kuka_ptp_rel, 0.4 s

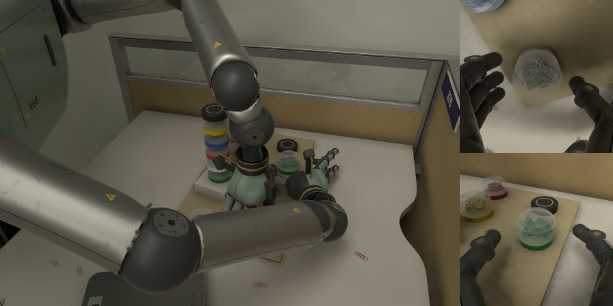R joints 66 22 -94 58 -13 53 139, 623 70 52, -8 98 -19, 99 9 7, 83, tips 0 -51 145, 23 101 131, 0 50 147, -23 101 131. L joints 102 -10 -116 76 -66 18 40, 509 -106 49, 0 1 -100, 74 68 0, 75, tips 0 48 145, 23 -45 147, 0 -45 147, -23 -45 147. Torso joints 635. Base. Camera 468 -632 609, 0 81 -59, 100 -4 -5

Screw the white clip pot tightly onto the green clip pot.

R: PTP_REL {A1 -0.81, A2 -3.01, A3 0.52, A4 -1.58, A5 -0.16, A6 -1.55, A7 -0.37}
R: GRIP(83.5)
L: PTP_REL {A1 -0.38, A2 -0.20, A3 -0.25, A4 -0.38, A5 0.17, A6 -0.18, A7 -0.13}
L: GRIP(76.1)
